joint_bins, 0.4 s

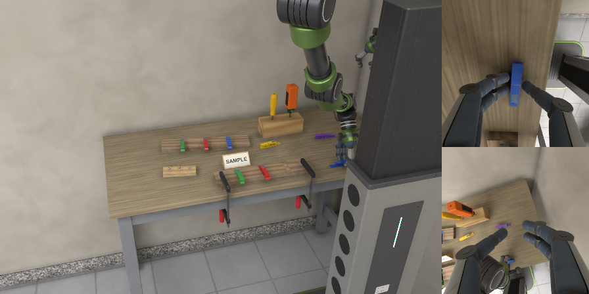R joints 20 -2 130 48 -99 92, 508 -273 361, 50 -5 -87, -21 -98 -6, 25, tips 0 -22 145, 12 20 146, -12 21 146. L joints -47 29 35 25 -93 37, 358 -145 22, 3 0 -100, -100 9 -3, 21, tips 0 19 146, 12 -18 147, -12 -18 147. Torso joints 824. Base. Camera -956 724 1038, 82 -22 -53, -27 -96 -1

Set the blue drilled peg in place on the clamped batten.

128 128 128 128 128 128 50 128 128 128 128 128 128 128 128 128 128 128 128 129 128 129 0 128 127 128 128 130 128 128 132 128 128 128 128 128
